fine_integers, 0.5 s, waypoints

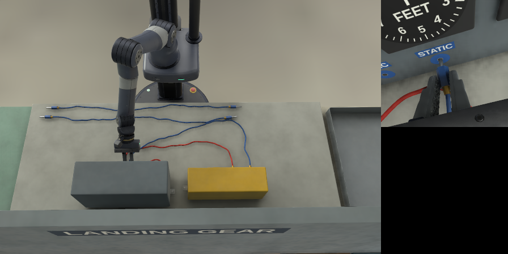R 619 -154 47, 73 1 -68, 1 -100 0, 16. Base. Camera 1144 110 1547, -43 1 -90, 1 100 1
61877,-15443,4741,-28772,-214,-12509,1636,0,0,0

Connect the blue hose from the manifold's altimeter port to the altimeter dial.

64666,-15452,4834,-28783,-225,-12528,31,-17,-1,-3
